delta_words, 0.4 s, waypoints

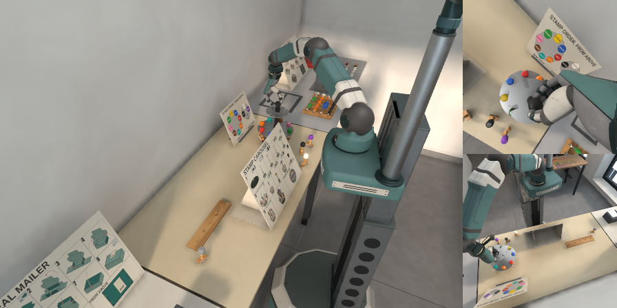R 250 885 1607, 53 80 -28, -70 60 37, 25, tips 15 25 124, 24 64 126, 6 65 126. Base. Camera 1139, 0 61 79, 100 -1 0

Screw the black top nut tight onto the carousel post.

R right 5 down 1 cw 57 close 14t501509498i499494499m500493498 B500500500
